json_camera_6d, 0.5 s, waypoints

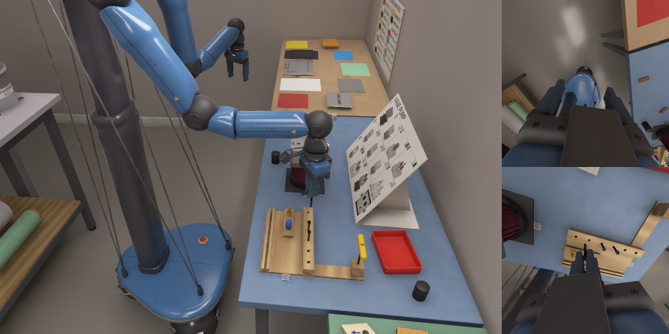R 181 71 1070, 3 81 58, 34 54 -77, 8. L -59 -425 1693, 2 81 59, 81 33 -49, 77. Base. Camera 1650, -3 -81 -59
{"right": {"position": [0.181, 0.071, 1.070], "rotation": [0.939, -0.223, 0.263, 0.343, 0.539, -0.769], "gripper": 0.008}, "left": {"position": [-0.059, -0.425, 1.693], "rotation": [0.588, -0.487, 0.646, 0.809, 0.330, -0.487], "gripper": 0.077}, "base": [0.000, 0.000, 0.000]}

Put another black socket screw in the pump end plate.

{"right": {"position": [0.200, -0.015, 1.076], "rotation": [0.115, -0.589, 0.800, 0.993, 0.045, -0.110], "gripper": 0.000}, "left": {"position": [-0.059, -0.425, 1.694], "rotation": [0.588, -0.486, 0.646, 0.809, 0.330, -0.487], "gripper": 0.077}, "base": [0.000, 0.000, 0.000]}
